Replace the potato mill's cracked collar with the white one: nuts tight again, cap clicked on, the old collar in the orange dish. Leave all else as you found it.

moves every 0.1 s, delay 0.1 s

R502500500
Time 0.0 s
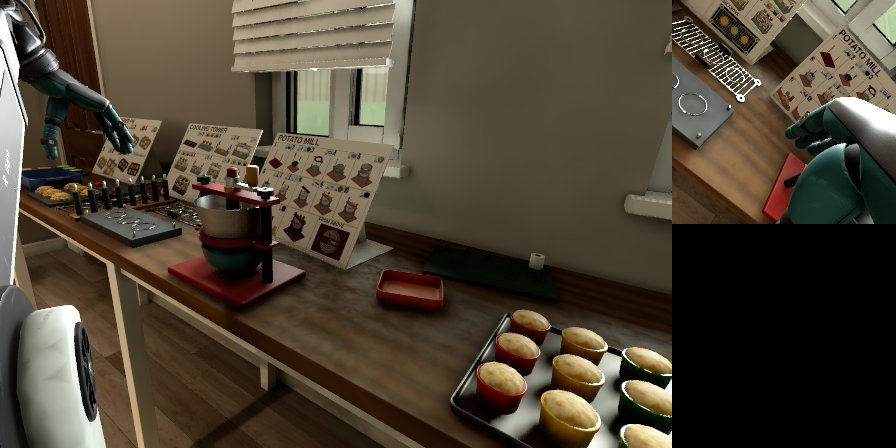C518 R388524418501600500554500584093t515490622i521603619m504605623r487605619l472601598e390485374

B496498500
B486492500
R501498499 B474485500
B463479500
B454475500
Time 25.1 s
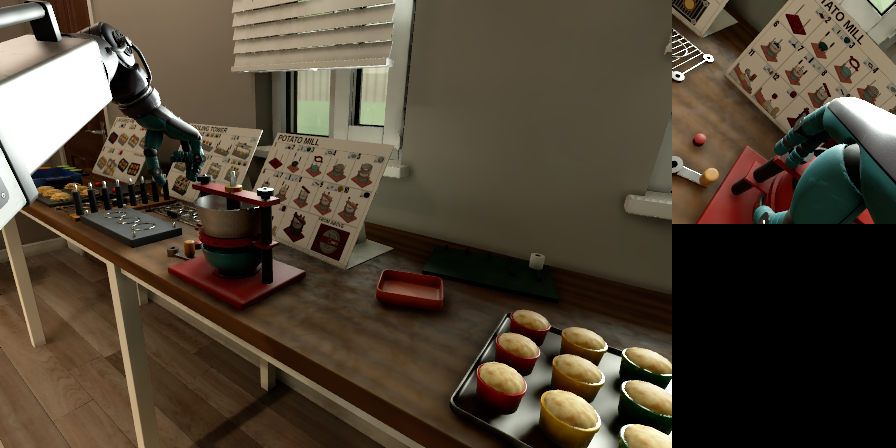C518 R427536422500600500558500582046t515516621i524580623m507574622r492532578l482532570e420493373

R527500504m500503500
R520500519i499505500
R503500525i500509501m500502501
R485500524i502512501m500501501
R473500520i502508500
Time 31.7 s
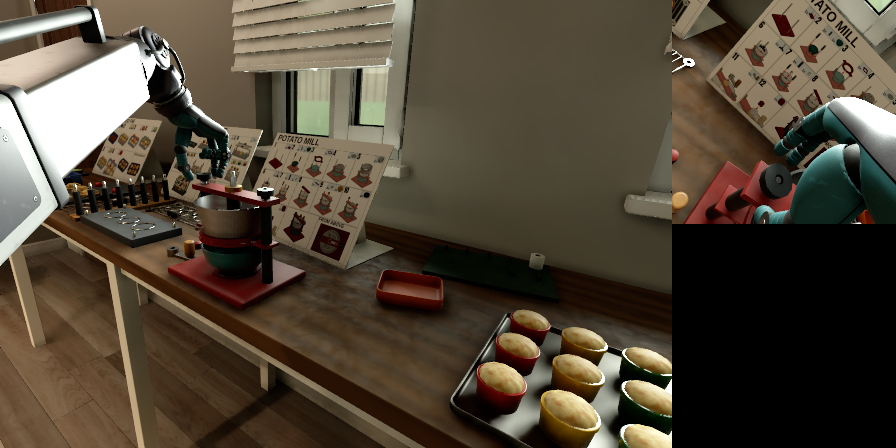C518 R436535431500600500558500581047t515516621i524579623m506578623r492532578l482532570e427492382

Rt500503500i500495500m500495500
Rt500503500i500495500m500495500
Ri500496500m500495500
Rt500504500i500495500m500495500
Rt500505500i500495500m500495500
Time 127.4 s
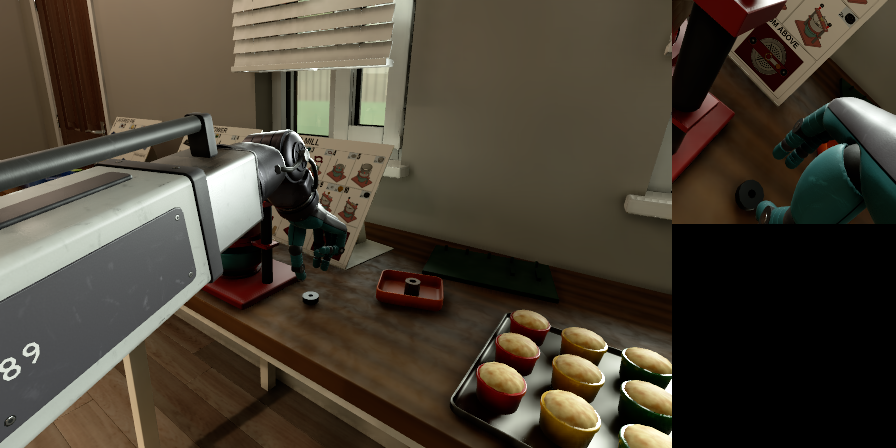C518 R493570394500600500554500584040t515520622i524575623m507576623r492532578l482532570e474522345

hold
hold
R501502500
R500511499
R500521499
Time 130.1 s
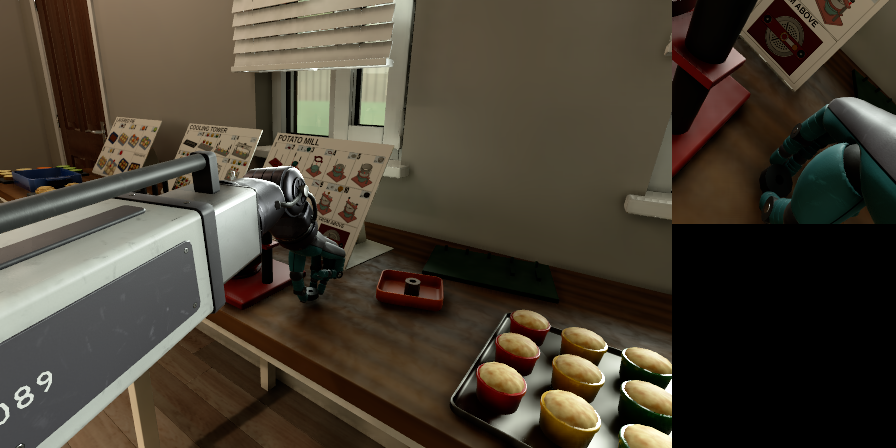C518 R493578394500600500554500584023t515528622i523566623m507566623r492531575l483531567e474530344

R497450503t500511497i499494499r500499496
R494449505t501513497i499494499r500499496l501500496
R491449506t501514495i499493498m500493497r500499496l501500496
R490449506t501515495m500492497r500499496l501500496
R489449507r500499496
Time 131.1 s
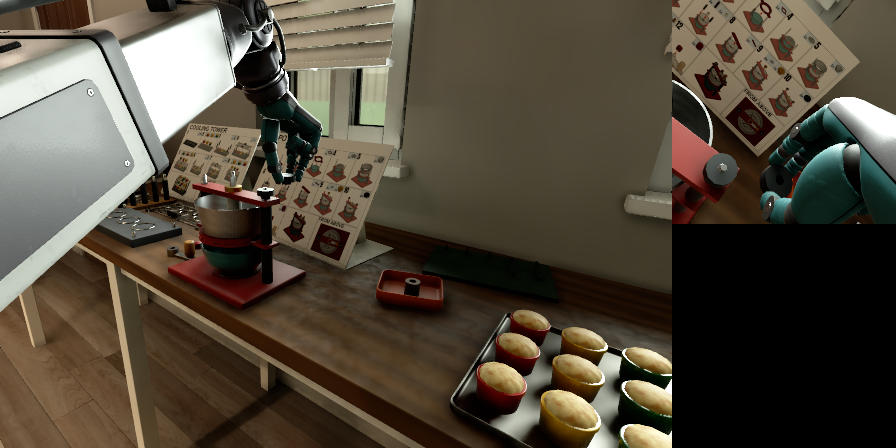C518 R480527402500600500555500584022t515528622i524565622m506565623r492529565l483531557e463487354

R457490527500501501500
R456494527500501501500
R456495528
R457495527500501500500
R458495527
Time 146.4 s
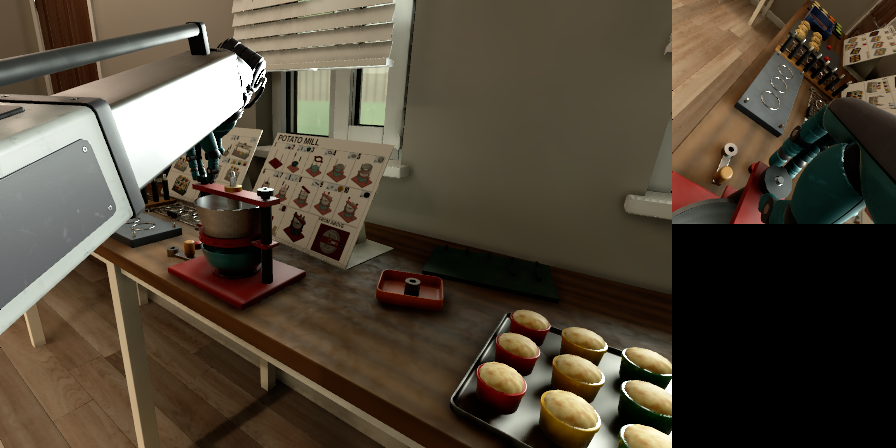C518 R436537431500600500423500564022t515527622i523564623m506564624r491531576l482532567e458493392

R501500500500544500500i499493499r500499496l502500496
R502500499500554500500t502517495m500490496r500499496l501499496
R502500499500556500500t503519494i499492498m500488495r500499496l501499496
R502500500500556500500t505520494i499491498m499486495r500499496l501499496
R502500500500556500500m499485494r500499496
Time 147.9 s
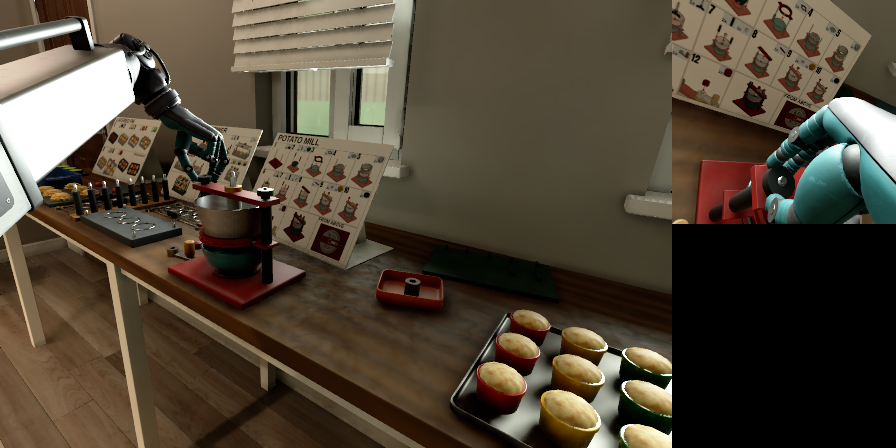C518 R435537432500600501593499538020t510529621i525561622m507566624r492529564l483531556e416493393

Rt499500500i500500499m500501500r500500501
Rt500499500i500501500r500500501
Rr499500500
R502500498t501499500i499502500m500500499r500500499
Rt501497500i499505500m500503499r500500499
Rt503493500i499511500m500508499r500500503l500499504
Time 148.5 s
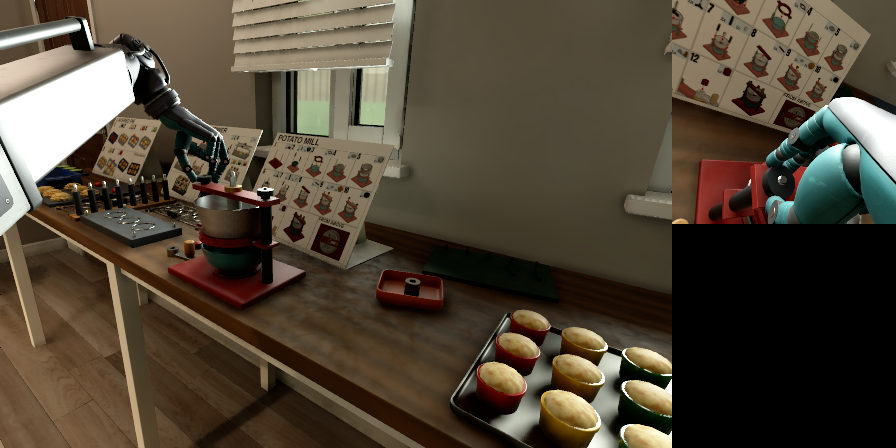C518 R435537431500600501593499537023t509527621i526563623m507569625r491529565l483531556e416493393

Rt504492501i498513499m500508499r500501507l500499507
Rt504495500i499509499m499505499r500501506l500500506
Rt503498500i499503500m499501499l500501509
R502498500t502501500i500498501m500498500r500501503
R502487500m500498500r500501503l499501505
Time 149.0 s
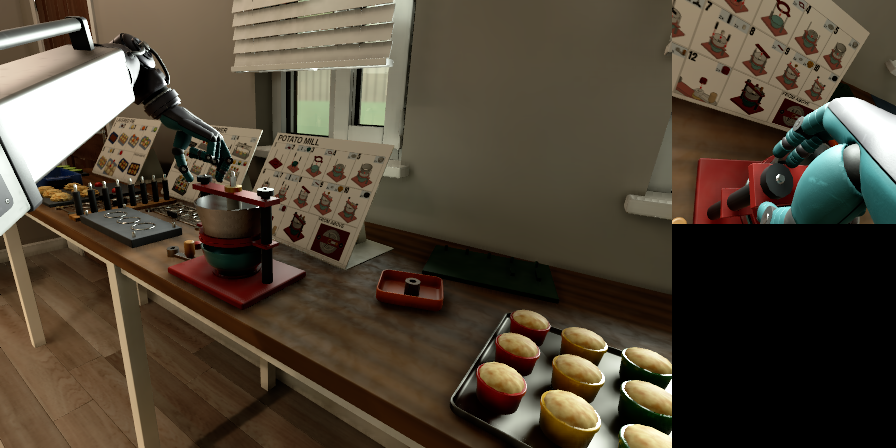C518 R436537431500600500593500536041t514520622i524576622m506577623r492530572l483531563e416493393

R499477501500499500500r500501503l499502504
R491476504500494500500r499501503l500501502
R482481507500488500500l500501502
R476491509500484500500
R474502510500482500500
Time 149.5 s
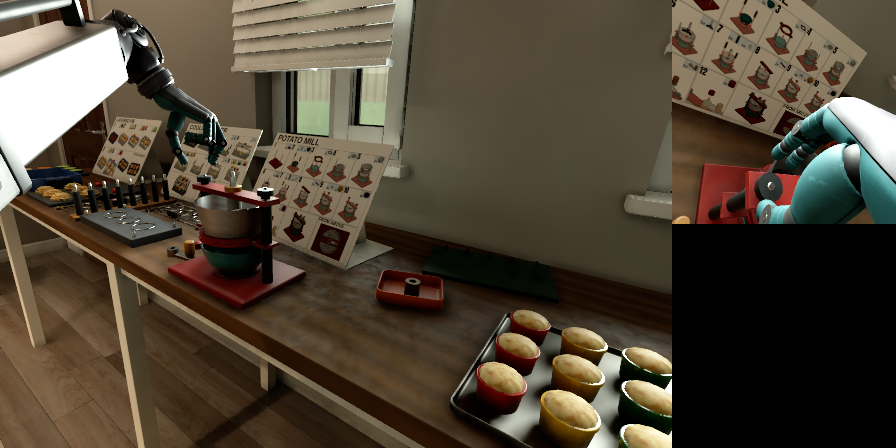C518 R431527433500600500589500545038t515521622i524574623m506575623r491531577l482532569e413485393

R473513511500481501500l501500501
R474522511500482501500
R477534509501484501500
R482545508501487500500
R487550506500490500500l500500501
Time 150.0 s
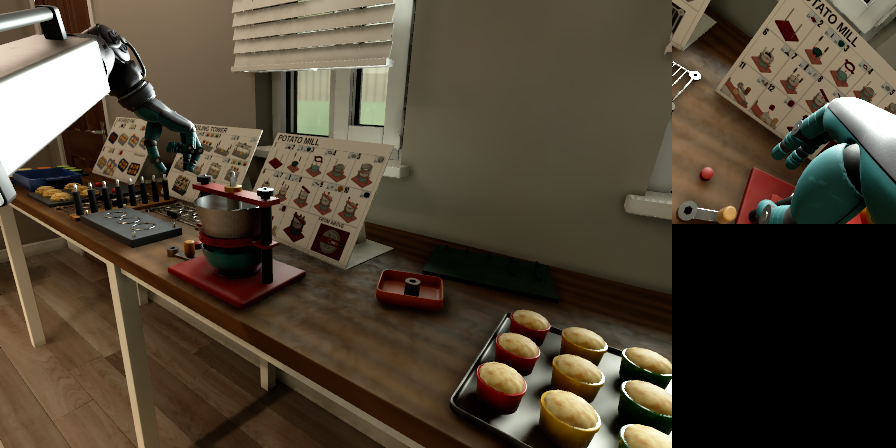C518 R417536439500600500570500571038t515521622i524574623m506575623r491531578l482532570e406492393

R491552504500493501500
R493551503501494501500
R494546502501495501500
R496537502
R498526501500499500500
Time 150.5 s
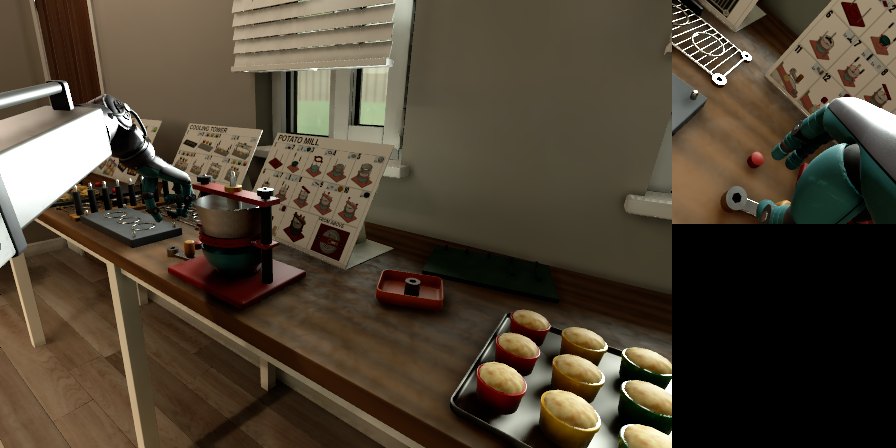C518 R411563441500600500559500580038t515521622i524574623m506575623r491531578l481532570e404516392

R500514500500499500500
hold
hold
hold
hold
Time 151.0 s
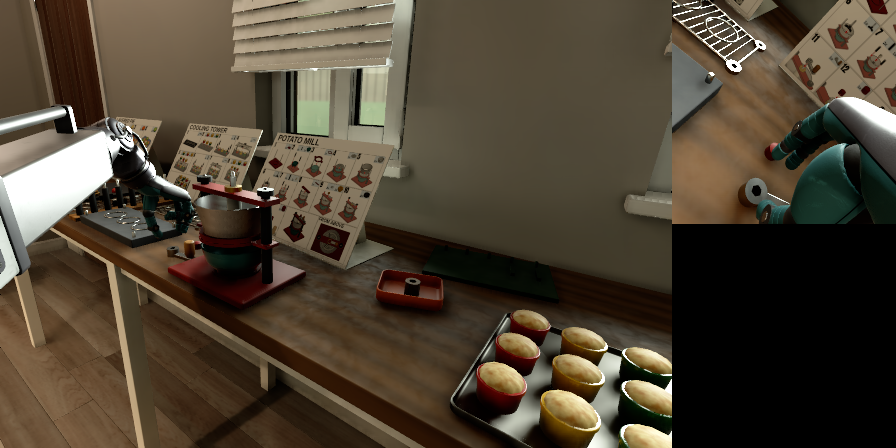C518 R411570441500600500558500581038t515521622i524574623m506575623r491531578l481532570e404522392

R501507500500497500500
R501515500500495500500
R501520500500495500500
R501521500500496500500
R501517500
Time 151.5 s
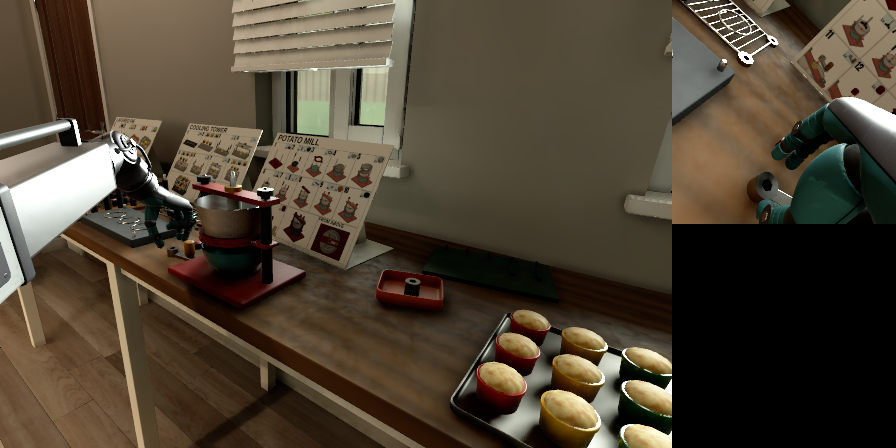C518 R411577441500600500553500585038t515521622i524574623m506575623r491531578l481532570e405527391

R501512500
R501507500
hold
hold
hold
Rt500503500i500492500m500496500
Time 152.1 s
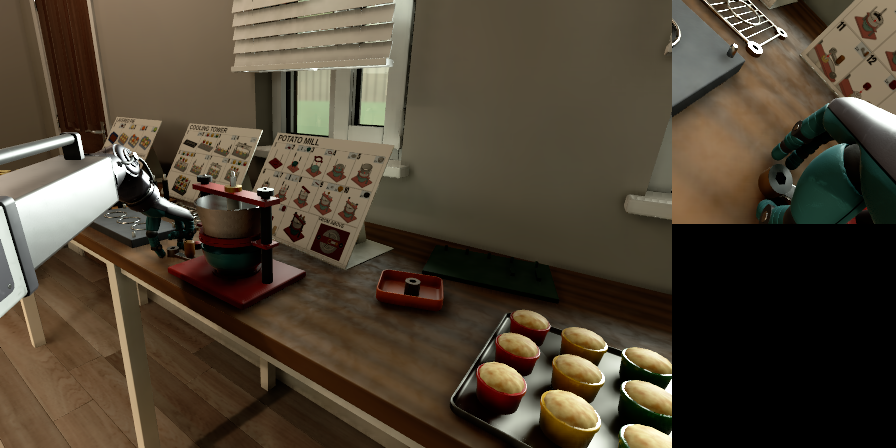C518 R411582441500600500552500585038t515521622i524574623m506575623r491531578l481532570e406532391

Rt500505500i500491500m500494500
Ri500490499
Rt500504500i500491499m500494500
Rt500504500m500494500
Rt500504500m500494500
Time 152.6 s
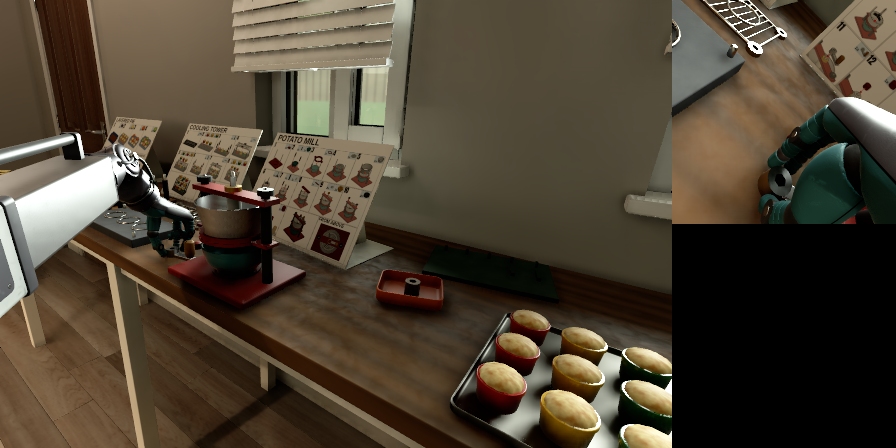C518 R411582441500600500552500585024t515526622i524562623m506567623r491531578l481532570e406532391

Rt500499500i499502500m500494500
Rt500499500m500494500
Rt500502500i499499500m500499500
Rt501515496i499492498m500496497r500499498l501500499
Rt503524492i498487497m499492496r501499496l502499496
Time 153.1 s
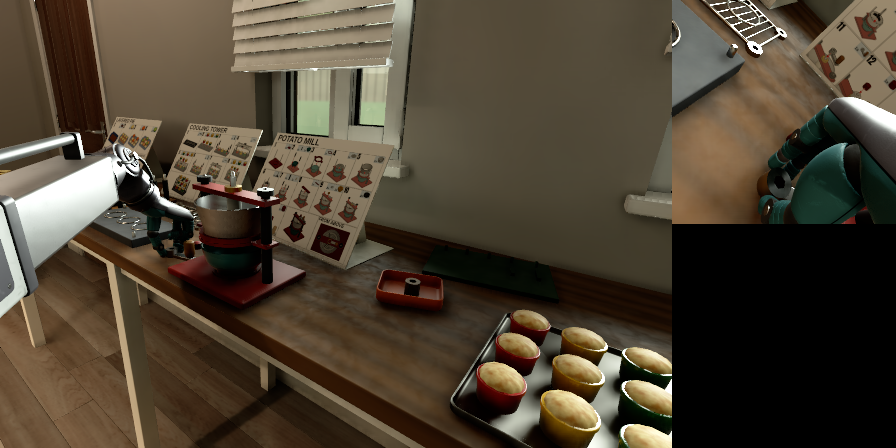C518 R411582441500600500552500585021t515526623i523562623m506562624r491531578l481532570e406532391

Rt503524491i498488497m499489495
Rr500499496l502500496
Rm500489495r500499496l502500496
Rr500499496
Rr500499496l501499496
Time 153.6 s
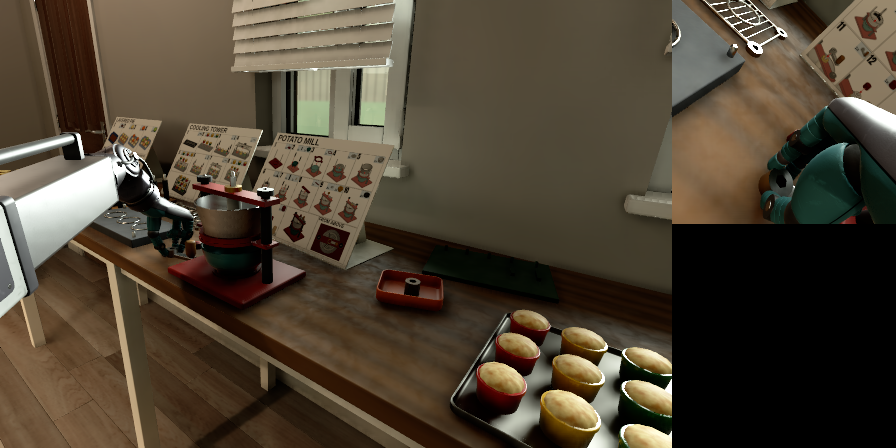C518 R411582441500600500552500585016t515529622i523560622m506561623r492530573l484531564e406532391

Rt502522492r500499496l500499496
Rl501499502
Rl501499503
hold
Rt503522492
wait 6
R501487500
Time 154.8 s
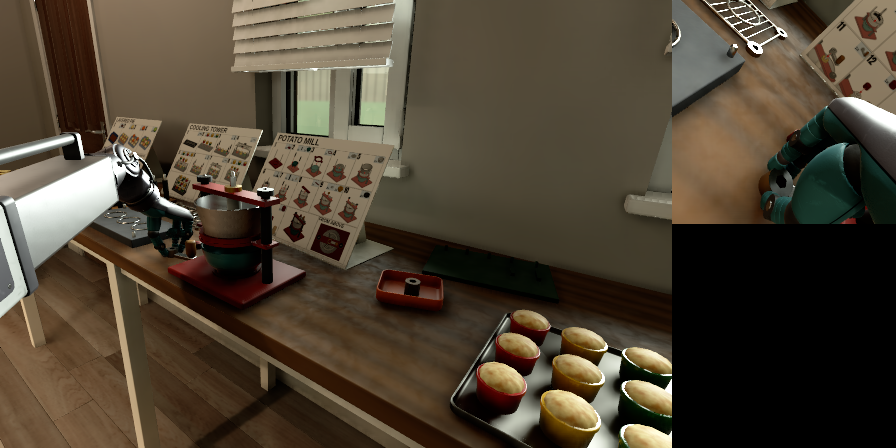C518 R411582441500600500552500585016t515529622i523559622m506561623r492529571l484529562e406532391

R501473500
R501460498
R500452495
R498449491
R497448488
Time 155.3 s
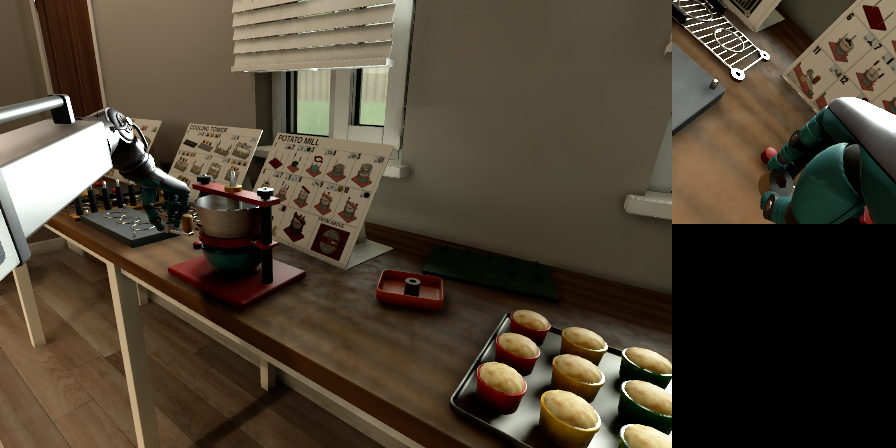C518 R410563440500600500552500585016t515529622i523559622m506561623r492529571l484529562e405518390

R497448486
R497448486
R498449485
R499450485
R504452482
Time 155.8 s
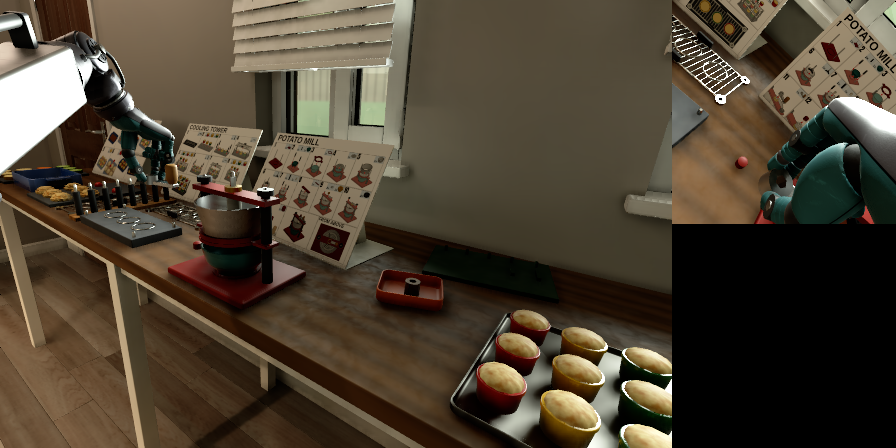C518 R408535432500600500552499585016t515529622i523559622m506561623r492529571l484529562e403494384

R513455480499501500500
R527465477
R538478476500502500500
R546490477500503500500
R550497481
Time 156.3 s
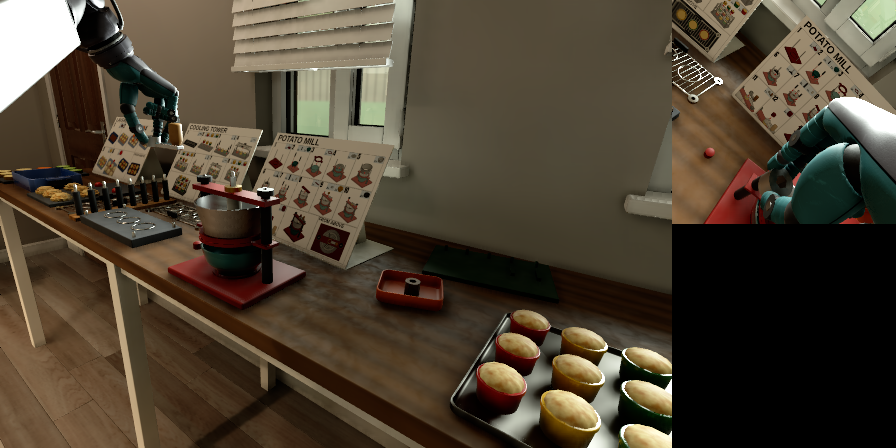C518 R419517420500600501554500584016t515529622i523559622m506561623r492529571l484529562e411477373

R553500488499502500500
R553500496500502500500
R551500505500502500500
R546502511
R534507511500501499500
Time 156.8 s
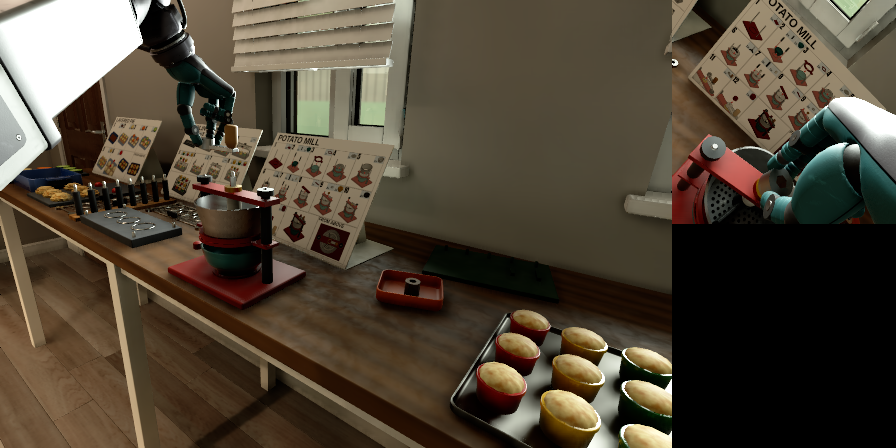C518 R447517416499600500557500582016t515529622i523559622m506561623r492529571l484529562e434477367

R520511507500501499500
R509509503
R504503501
hold
hold
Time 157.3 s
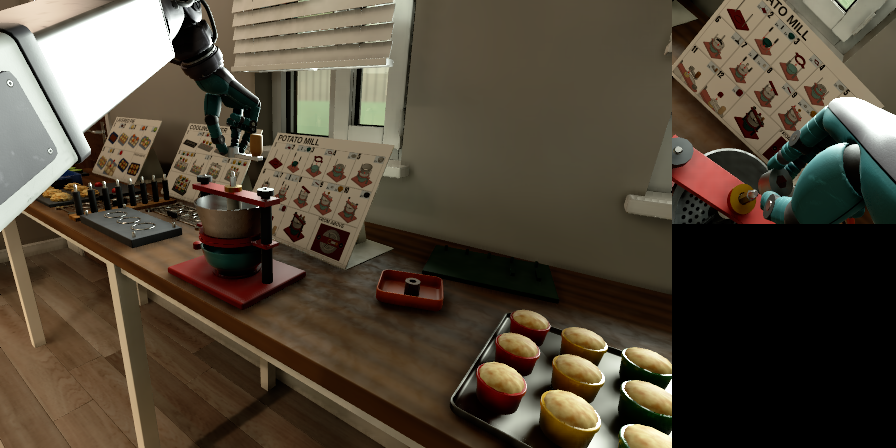C518 R454520419500600500558500582016t515529622i523559622m506561623r492529571l484529562e442480370

R501505500500505500500
R501510500500509500500
R501514500500509500500
R501516500500507500500
R501516500
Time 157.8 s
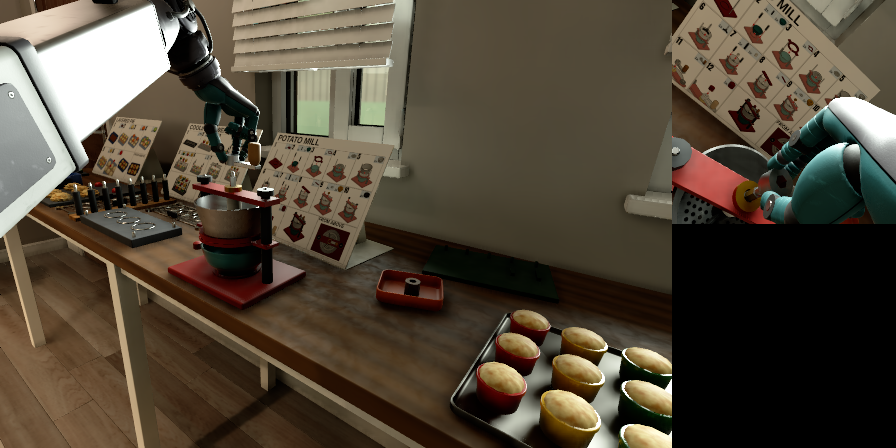C518 R454525419500600500566500575016t515529622i523559622m506561623r492529571l484529562e440483371

R501512500
R501507500500497500500
R501503499500495500500
R501501499500499500500
R502500500500504500500
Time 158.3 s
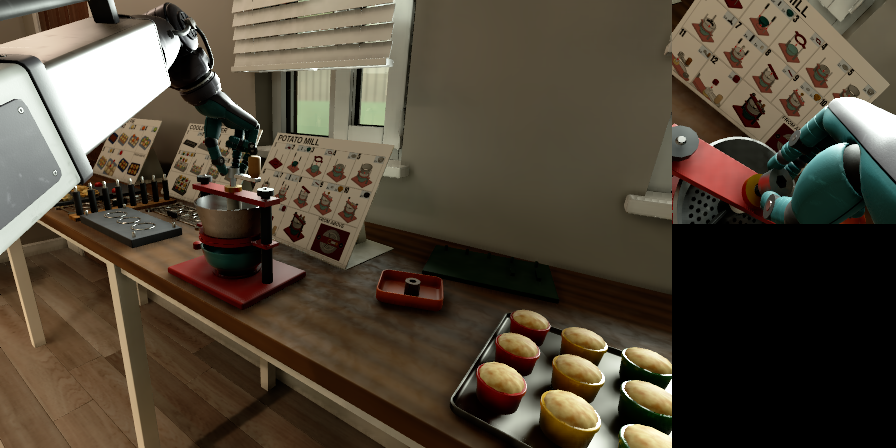C518 R454530418500600500565500576016t515529622i523559622m506561623r492529571l484529562e439488371

R502501501500507500500
R502501501500508500500
R501501501
hold
R501500500499497500500
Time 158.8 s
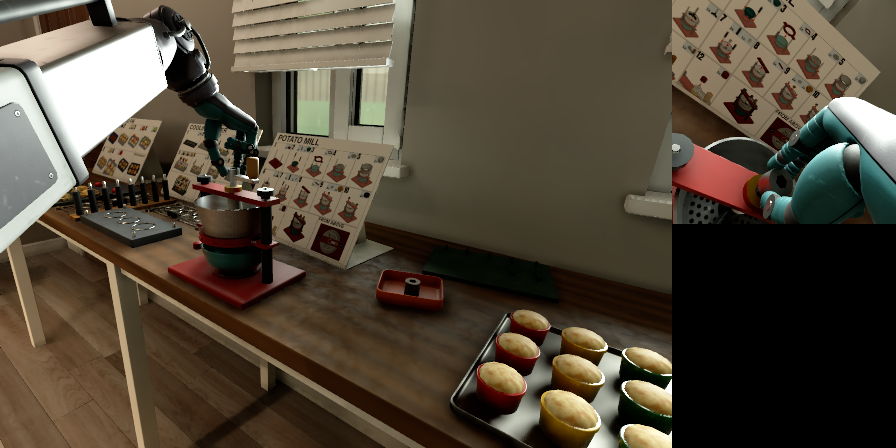C518 R454530419500600500572499569016t515529622i523559622m506561623r492529571l484529562e438489373

R501500499500494500500
R501501499
R501502500500498500500
hold
R502500500
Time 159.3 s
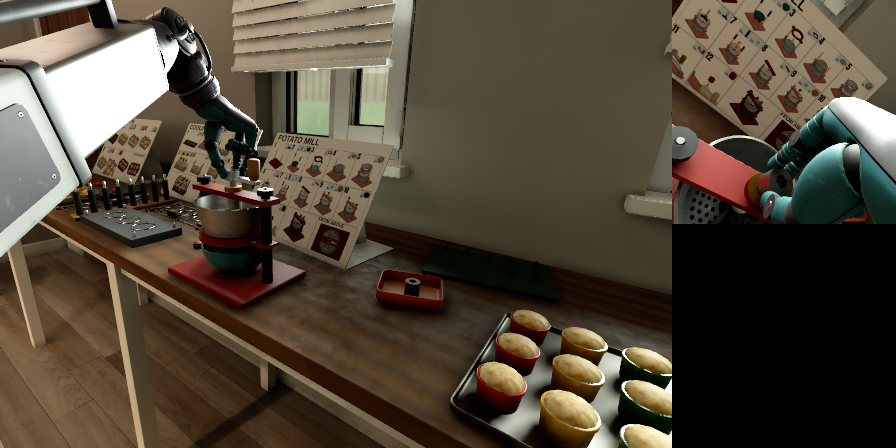C518 R454531419500600500568500574016t515529622i523559622m506561623r492529571l484529562e439489372

hold
hold
R501503500
R501506500
R501508500
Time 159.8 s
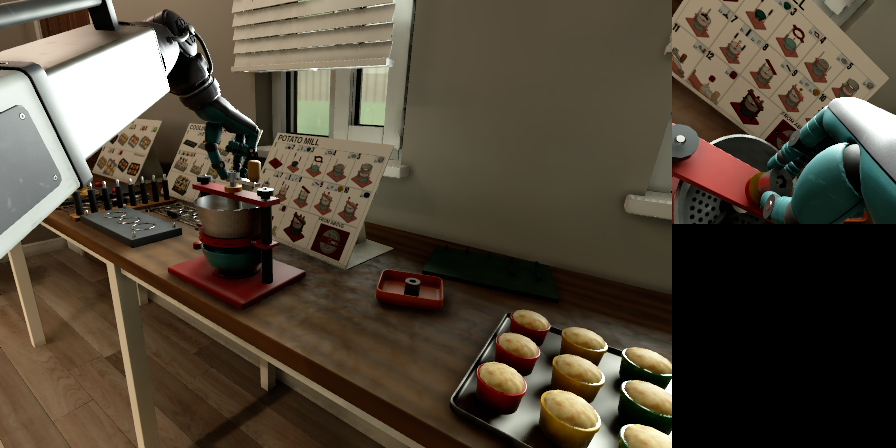C518 R454532419500600500568500574016t515529622i523559622m506561623r492529571l484529562e439490372

R501507500
R502504500
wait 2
R501502500t502517495i499492498m500492497r500500498l500500501
Rt501506499i500497500m500497499r500500499
Rt500499500i500501500m500501500r499500500l501500500
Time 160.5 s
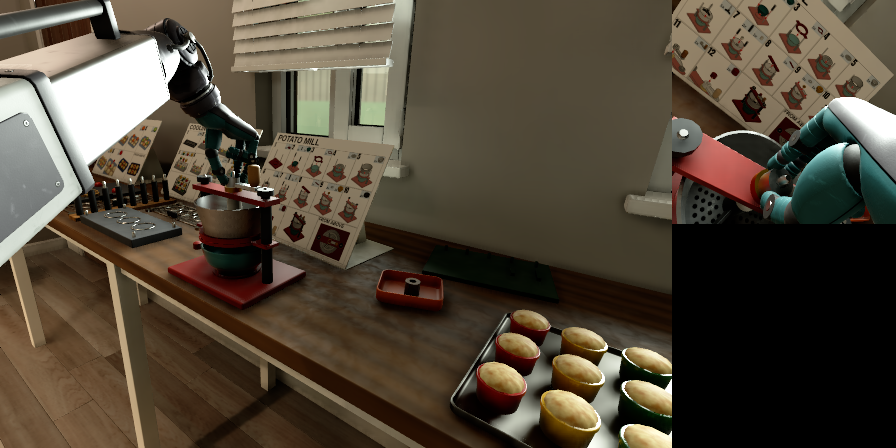C518 R454535419501600500568500574016t515529622i523559622m506561623r492529571l484529562e439492371

R501501500r499500500l501500500
Rt500500499i499501500r500500499
Rt500499500i500501500m500501500r500500499
Rt500497500i500503501m500503500
Rt500494500i500510501m500508500r500501502l500501502
Rt500492500i500514500m500511500r500501503l499501504
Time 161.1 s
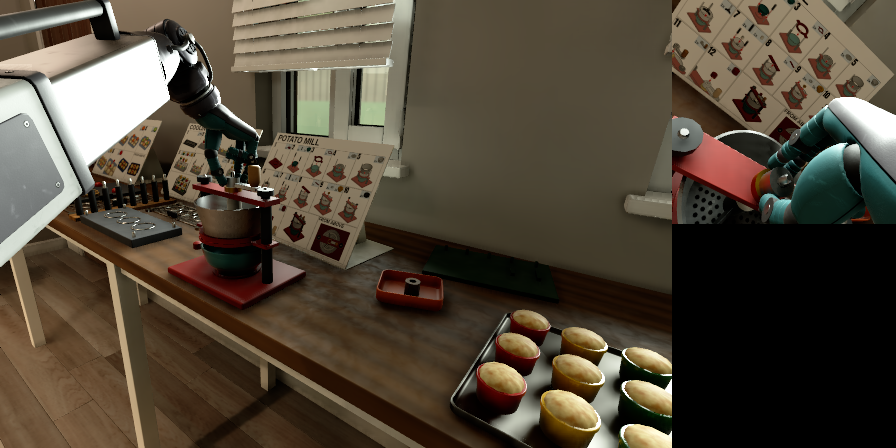C518 R454535418501600500568500574022t515526622i524562623m506564623r492529571l484529562e439492371

Rt500496500i500510500m500508500r500502504
Rt500499500i500504499r500501503l499502505
Rr500501503l500502504
R502498500t500504500i500496500m500498500r499501503l500502505
R502489500t501505500i500497500
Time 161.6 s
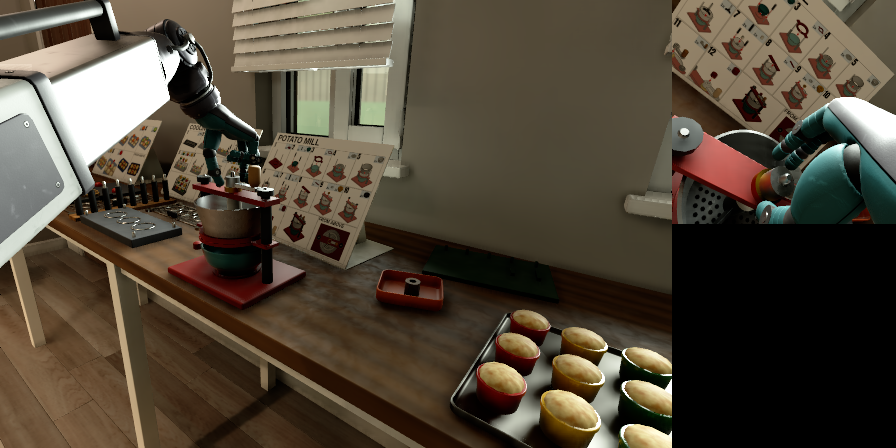C518 R454535418501600500568500574039t515520622i523574623m506574623r492531576l482531568e439492371

R501478501t501513497i500493499m500494498r500500498l500501500
R495470506t500502500i500499500m500498500r500500499l500501501
R488468513500499501500
R478481523500497501500
R470497530500497500500l500500501
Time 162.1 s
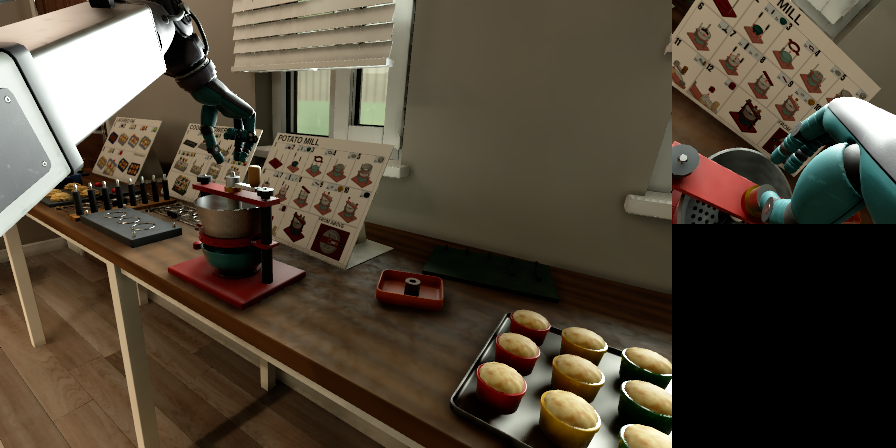C518 R451523421500600500567500574028t515527622i524570623m506570623r491532578l482532570e437482375

R465507534500497500500
R465508535500496500500
R466510534500496500500
R467514533501496501500
R471523529501497501500
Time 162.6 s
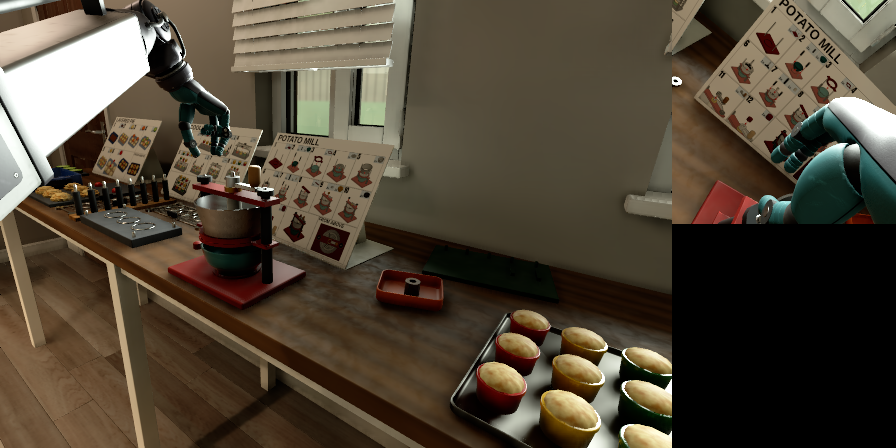C518 R433525440501600499562500578031t515525622i524570623m506571623r491532578l482532570e422483392

R476533524501498501500
R483541517501498501500
R490546511
R494549507500499500500
R496550505
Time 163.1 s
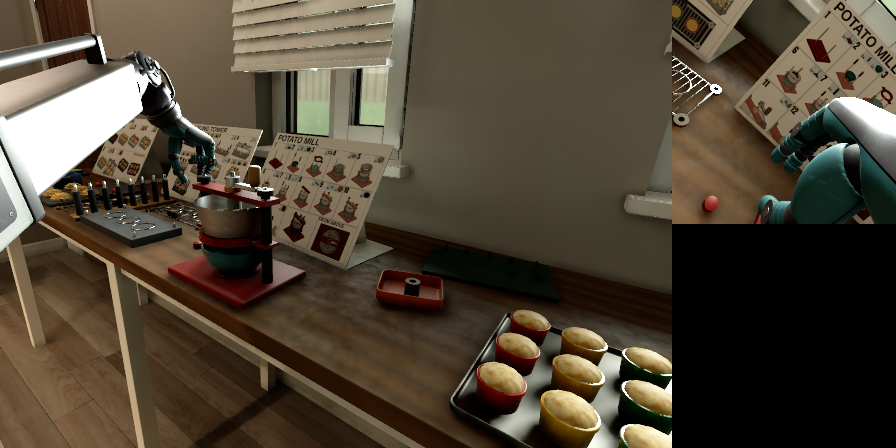C518 R422544452500600500559500581031t515525622i524570623m506571623r491532578l482532570e413499402

R497548504
R498544503
R499536502
R500526501
R501514500
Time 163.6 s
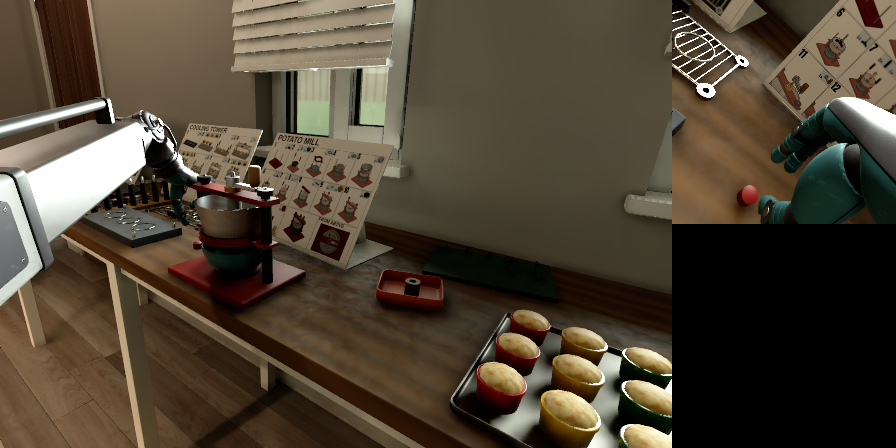C518 R419569454500600500559500581031t515525622i524570623m506571623r491532578l482532570e411520404

hold
hold
hold
R502511500
R503522499
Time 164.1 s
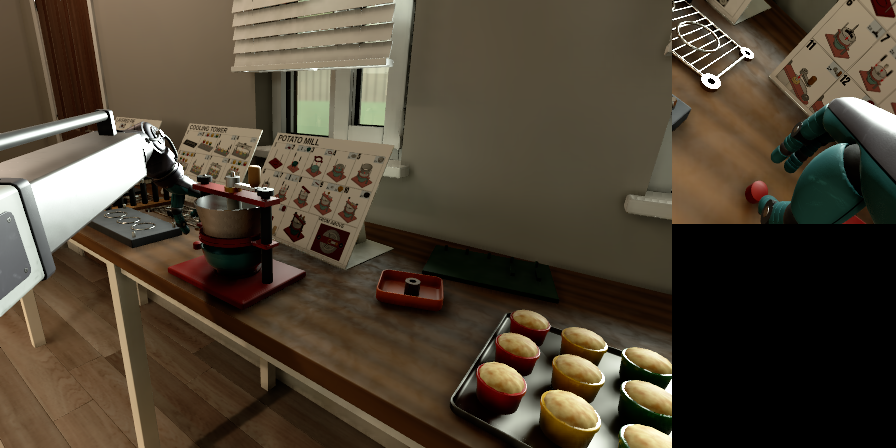C518 R419573454500600500559500581031t515525622i524570623m506571623r491532578l482532570e411523404

R503524499
R502518500
R501510500
R501503500
hold
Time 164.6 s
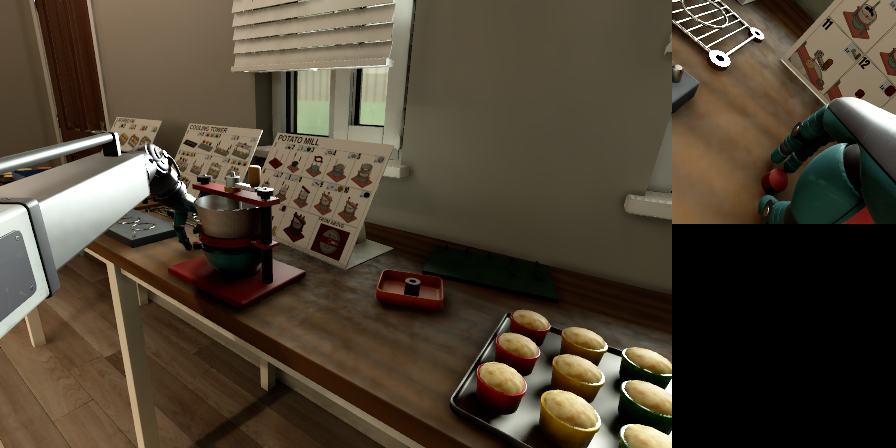C518 R420582453500600500559500581031t515525622i524570623m506571623r491532578l482532570e412532404

hold
Rt500502500i500496500m500498500
Rt500505500i500493500m500495500
Rt500505500i500493500m500495500
Rt500505500i500493499m500495500
Rt500505500i500494499m500495500
